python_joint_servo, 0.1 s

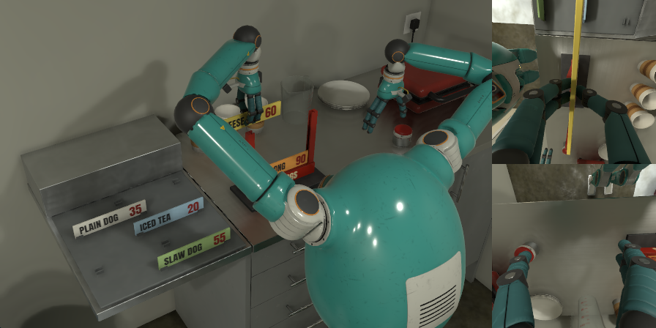R joints 90 102 -53 126 116 -98 -40, 328 -329 186, 0 0 -100, 0 100 0, 126, tips 0 -75 146, 12 74 147, -12 74 147. L joints 130 57 -84 89 -55 102 62, 429 115 289, -5 1 -100, 100 0 -5, 0, tips 0 9 145, 12 -8 147, -12 -8 146. Torso joints 468. Base. Camera -779 887 1199, 68 -43 -60, -53 -85 0
right.servo_j([1.566, 1.772, -0.930, 2.193, 2.019, -1.712, -0.700])
right.gripper.move(0.126)
right.move_thumb(0.000, -0.075, 0.146)
right.move_index(0.012, 0.074, 0.147)
right.move_middle(-0.012, 0.074, 0.147)
left.servo_j([2.277, 0.997, -1.457, 1.559, -0.967, 1.772, 1.087])
left.gripper.move(0.000)
left.move_thumb(0.000, 0.009, 0.145)
left.move_index(0.012, -0.008, 0.147)
left.move_middle(-0.012, -0.008, 0.146)
torso.move(0.468)
base.move(0.000, 0.000, 0.000)

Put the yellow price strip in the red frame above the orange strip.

right.servo_j([1.567, 1.773, -0.929, 2.193, 2.020, -1.712, -0.700])
left.servo_j([2.300, 0.915, -1.436, 1.565, -0.924, 1.751, 1.177])
left.move_thumb(0.000, -0.012, 0.134)
left.move_index(0.012, 0.012, 0.138)
left.move_middle(-0.012, 0.008, 0.138)
